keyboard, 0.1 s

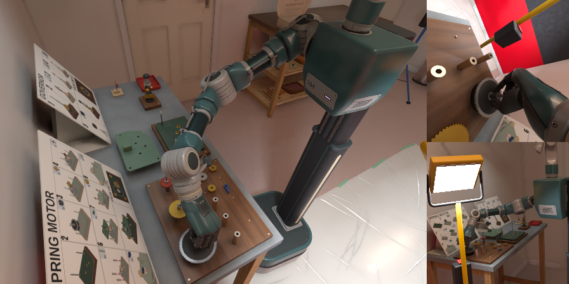R 4 620 265, -20 94 -27, 80 0 -60, 9, tips 15 30 124, 15 65 125, 6 44 74, -10 40 66, -22 39 60. Base. Camera 671, 5 70 72, 100 -7 0

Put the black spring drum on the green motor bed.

> x5 thumb 0 1 0 index 0 -1 0
